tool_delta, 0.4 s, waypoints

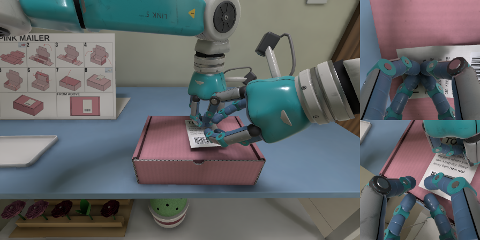R 59 145 215, -62 61 50, 62 77 -16, 18, tips 0 -16 123, 16 0 123, 0 16 123, -16 0 123. L 61 202 316, 3 100 2, 70 0 -72, 4, tips 0 9 119, 9 0 120, 0 -8 119, -9 0 119. Base. Head 0 32. Camera 288, 0 53 85, 100 0 0

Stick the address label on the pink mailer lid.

R547548455506508479542t500477500i523500500m500523500r478500500 L496499488500499500513t500507504i507500504m500493504r493500504 B500500500
